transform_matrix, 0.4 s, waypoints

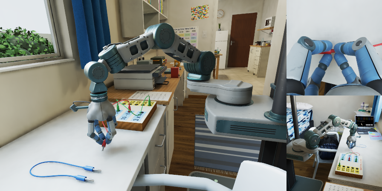R 546 322 797, 1 0 -100, -37 -93 -1, 12, tips 0 -18 158, 13 0 155, 0 13 155, -19 0 157. Base. Camera 198 800 1140, 33 -90 -30, -94 -33 -5
matrix: 0.930 -0.368 0.005 0.546 -0.368 -0.930 0.004 0.322 0.003 -0.006 -1.000 0.797; gripper: 0.012; thumb: 0.000 -0.018 0.158; index: 0.013 0.000 0.155; middle: 0.000 0.013 0.155; ring: -0.019 0.000 0.157
base: 0.000 0.000 0.000

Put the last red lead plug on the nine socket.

matrix: 0.949 -0.313 0.033 0.547 -0.314 -0.949 0.031 0.319 0.021 -0.040 -0.999 0.811; gripper: 0.000; thumb: 0.000 -0.013 0.156; index: 0.011 0.000 0.154; middle: 0.000 0.010 0.154; ring: -0.010 0.000 0.153
